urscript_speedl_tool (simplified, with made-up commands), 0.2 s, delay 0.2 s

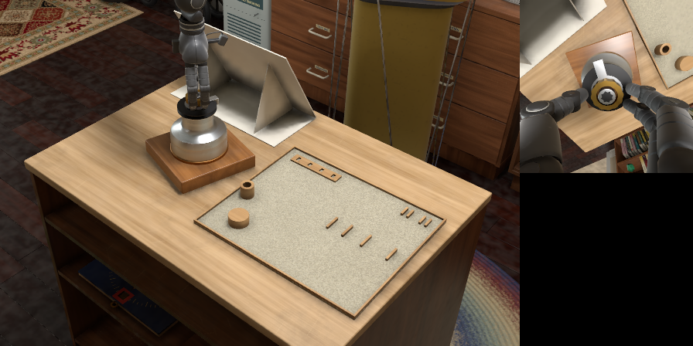R -159 962 1540, 0 100 1, 21 1 -98, 62, tips 0 -43 176, 15 42 178, -15 41 178. Base. Camera 1175, 0 62 78, 100 0 0

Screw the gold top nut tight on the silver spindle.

speedl(in_tool([-0.009, 0.000, 0.002, -0.01, 0.00, -1.76]), a=5)
rq_move(151)
set_thumb([0.000, 0.000, 0.000])
set_index([0.000, 0.000, 0.000])
set_middle([0.000, 0.000, 0.000])
set_base([0.000, 0.000, 0.00])
